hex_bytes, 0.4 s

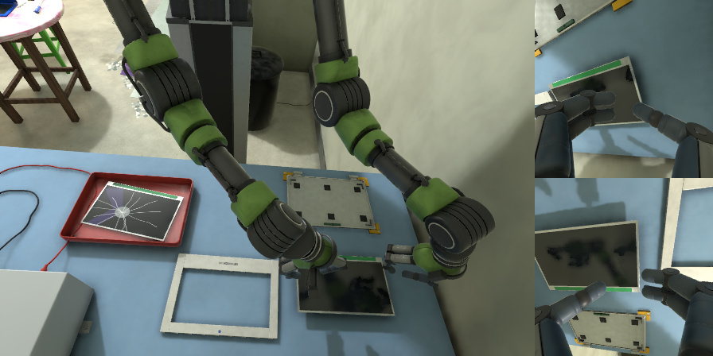R 155 621 199, 15 99 0, -99 15 2, 42, tips 0 -30 129, 12 29 131, -12 29 131. L 363 619 207, -25 96 12, 87 28 -41, 20, tips 0 19 129, 12 -18 130, -12 -17 131. Base. Camera 712, 7 80 60, 100 -9 0

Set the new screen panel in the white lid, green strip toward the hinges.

7FB84599F800800800AA78008008008008008008008008007FF86B98D800800800D70800800800800800800800800800800800800
